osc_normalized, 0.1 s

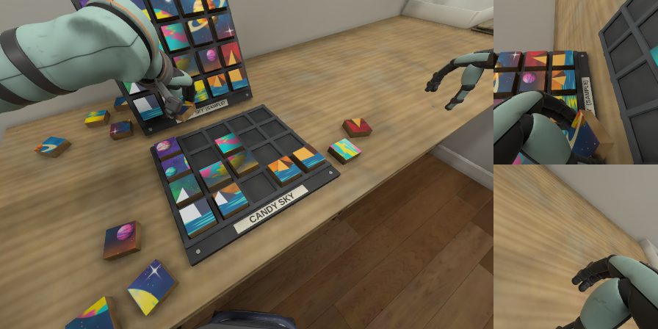R 677 -419 82, 0 0 -100, 100 0 0, 61, tips 12 2 105, 18 76 105, 4 76 105. L 611 189 84, 13 33 -94, -93 37 0, 45, tips 13 -9 105, 18 -67 105, 3 -67 105. Base. Head 4 32. Camera 261 1 332, 61 7 -79, 7 -100 -3

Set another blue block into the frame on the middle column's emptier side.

[0.002, 0.000, -0.001, 0.000, 0.000, 0.000, -0.53, 0.000, 0.000, 0.000, 0.000, 0.000, 0.000, 0.000, 0.000, 0.000, 0.000, 0.000, 0.000, 0.000, 0.000, 0.000, 0.26, 0.000, 0.000, 0.000, 0.000, 0.000, 0.000, 0.000, 0.000, 0.000, 0.012, -0.021, 0.000, 0.000, 0.000]
